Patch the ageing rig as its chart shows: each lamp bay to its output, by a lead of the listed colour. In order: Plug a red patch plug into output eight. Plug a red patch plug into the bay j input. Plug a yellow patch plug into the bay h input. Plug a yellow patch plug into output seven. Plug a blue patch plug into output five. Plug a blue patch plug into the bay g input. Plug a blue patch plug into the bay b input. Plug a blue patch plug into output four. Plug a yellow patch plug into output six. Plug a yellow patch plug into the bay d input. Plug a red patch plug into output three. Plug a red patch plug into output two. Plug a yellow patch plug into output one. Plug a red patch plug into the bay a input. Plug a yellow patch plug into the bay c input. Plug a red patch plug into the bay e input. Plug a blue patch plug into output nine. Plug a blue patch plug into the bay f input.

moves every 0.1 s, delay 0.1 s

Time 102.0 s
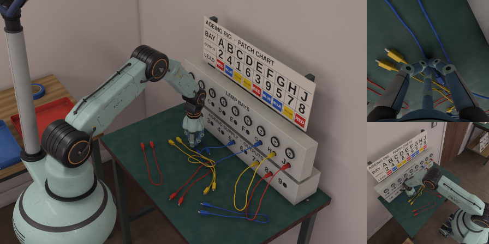C539 R515837620500600500575500433000t500495649i505505649m491505649e476710577

Rt500508496i493493495m508496495
Rt500512494i487490492m513493492
Rt500516491i482487487m518490487
Ri482487487
hold
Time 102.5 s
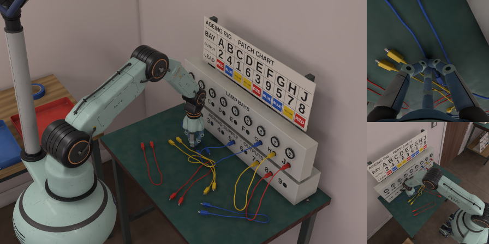C539 R515837620500600500575500433000t500496649i504505649m493504648e476710577

R498504502500500500500
R496504505
R493504511m518489488
R489504516
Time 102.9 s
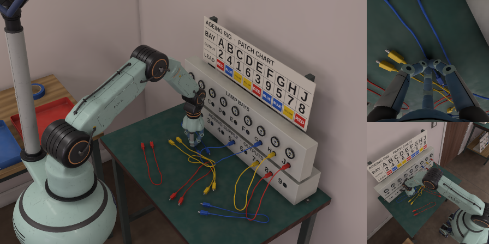C539 R515837621500600500574500433000t500497648i503507648m493505648e475710577

R487504519
R486503519
R487503519
R488503518
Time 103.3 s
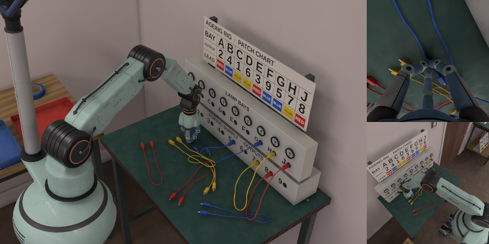C539 R510837628500600500574499433000t500497648i503507648m493505648e472712581

R492503512
Ri483486488
R498499501t500508494i489490491m513492491
R498495501t500502497i496494496m507496496
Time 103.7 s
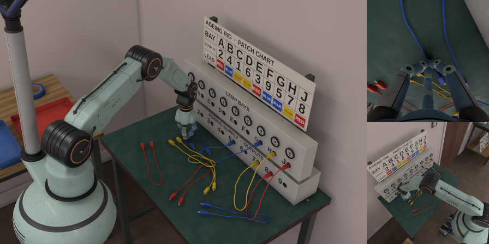C539 R507837633501600500574499433000t500497648i503507648m493505648e470713583

R499488501t500486499i510502498m493504498
R500483499t500496499i504498499m500501499
R500479499t500487499i512504499m491506499
R500479500
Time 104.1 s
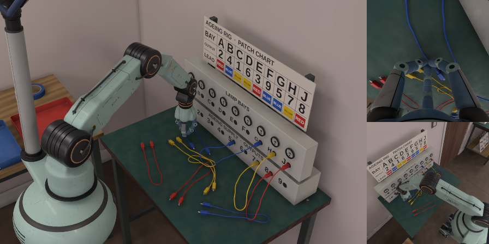C539 R507833633500600500575500433007t500488647i509506647m490506647e469709582

R500487500
R500496500
hold
hold
